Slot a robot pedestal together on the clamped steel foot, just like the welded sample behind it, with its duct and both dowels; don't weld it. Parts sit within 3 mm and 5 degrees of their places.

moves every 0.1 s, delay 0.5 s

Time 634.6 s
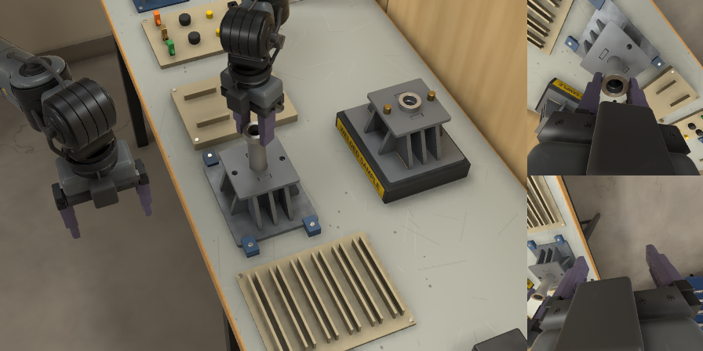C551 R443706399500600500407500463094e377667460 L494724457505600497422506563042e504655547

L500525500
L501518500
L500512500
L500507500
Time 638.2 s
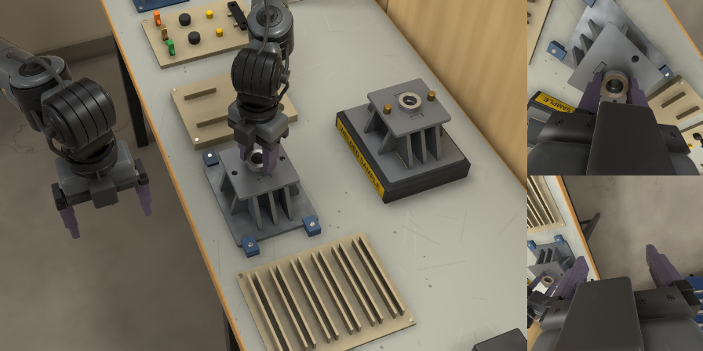C551 R443706399500600500407500463094e377667460 L495742456499600501422499562042e498658541

L500505500
L500506500499500499500
hold
hold
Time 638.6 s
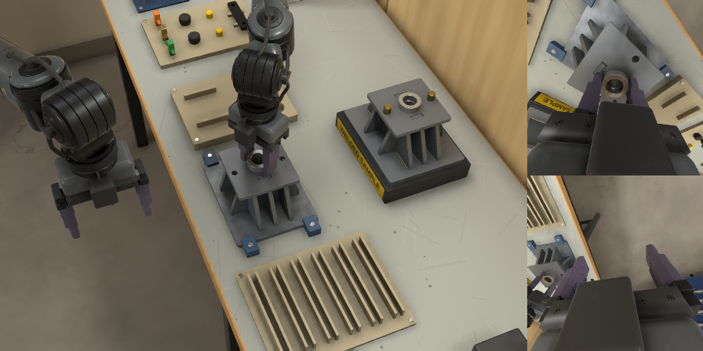C551 R443706399500600500407500463094e377667460 L495742456499600501422499562042e498659541

L501503502
L501500502
L500499501498500500500
L500498501498500500500
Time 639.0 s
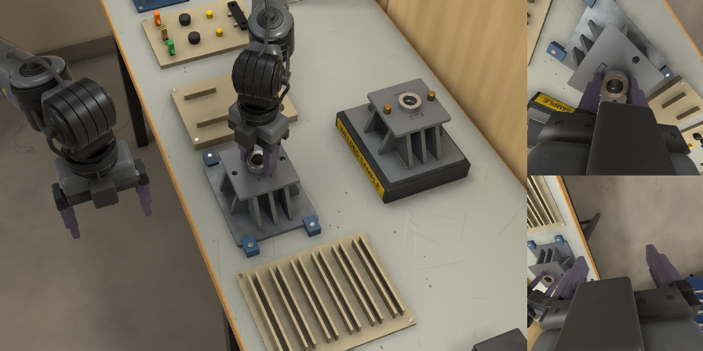C551 R443706399500600500407500463094e377667460 L495742456499600501422499562042e498659541

L500498500
hold
L500500500
hold
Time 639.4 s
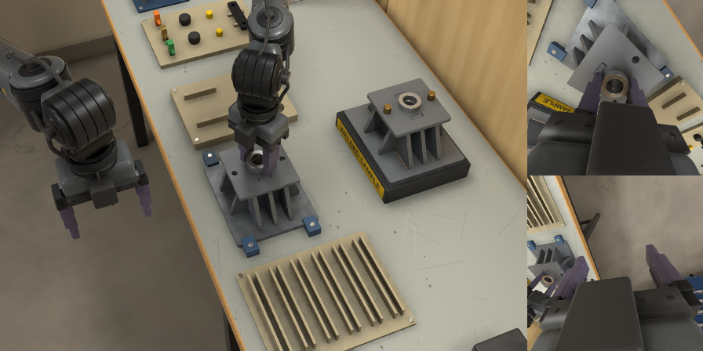C551 R443706399500600500407500463094e377667460 L495742456499600500422500562042e499658542

L500501500
L500501500
hold
L500500500
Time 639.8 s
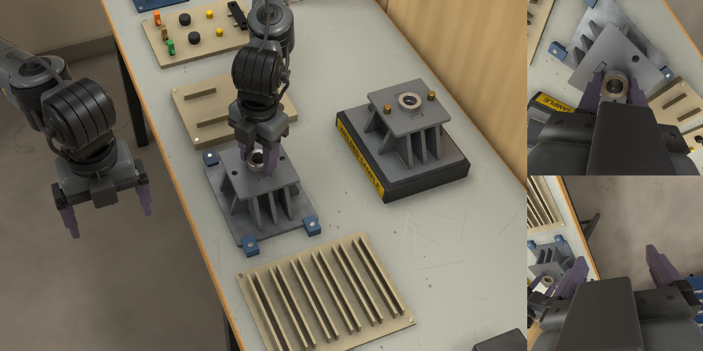C551 R443706399500600500407500463094e377667460 L495742456499600499422500562042e499658542

L500500500500500500500
hold
hold
L500500500
